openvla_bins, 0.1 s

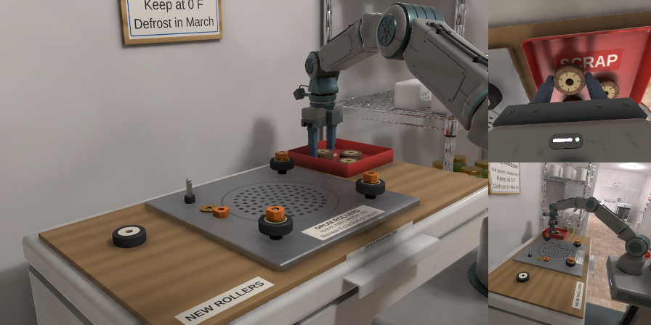R 204 -28 1300, 4 96 28, 75 -21 63, 57. Camera 381, -4 -96 -27

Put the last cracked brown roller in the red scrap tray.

128 130 129 128 128 128 109
